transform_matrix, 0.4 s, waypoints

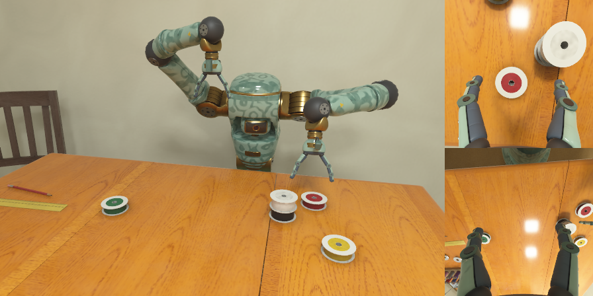R 346 -90 1032, 0 0 -100, 0 100 0, 83, tips 0 -50 96, 0 49 97. L 444 197 849, 34 1 -94, 1 -100 0, 83, tips 0 50 97, 0 -49 97. Camera 1208 133 1197, -92 -21 -34, -22 98 0
right matrix: -1.000 -0.001 -0.002 0.346 -0.001 1.000 -0.002 -0.090 0.002 -0.002 -1.000 1.032; gripper: 0.083; thumb: 0.000 -0.050 0.096; index: 0.000 0.049 0.097
left matrix: 0.939 0.015 0.344 0.444 0.013 -1.000 0.006 0.197 0.344 -0.001 -0.939 0.849; gripper: 0.083; thumb: 0.000 0.050 0.097; index: 0.000 -0.049 0.097

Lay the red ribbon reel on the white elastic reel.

right matrix: -1.000 -0.001 -0.001 0.346 -0.001 1.000 -0.001 -0.090 0.001 -0.001 -1.000 1.032
left matrix: 0.937 0.066 0.342 0.426 0.062 -0.998 0.022 0.209 0.342 0.001 -0.940 0.827; thumb: 0.000 0.049 0.097
